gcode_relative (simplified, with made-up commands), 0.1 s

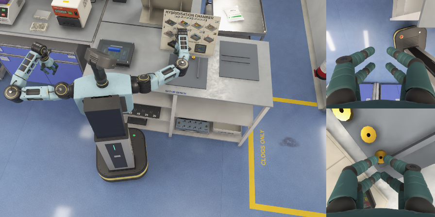R 495 -537 40, 0 0 -100, -71 71 0, 8, tips 18 -11 131, 19 13 131, -19 6 128, -19 -6 128. L 337 370 160, 0 0 -100, -26 -97 0, 21, tips 19 19 131, 19 -19 131, -19 -19 131, -19 18 131. Base. Camera -847 -199 1660, 48 -8 -88, -12 -99 3

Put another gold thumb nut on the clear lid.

T1 G91 G1 X-0.5 Y0.7 Z14.2 A0.0 B0.1 C0.5 S0.0
T2 G91 G1 X0.0 Y0.0 Z0.0 A0.0 B0.0 C0.0 S21.4
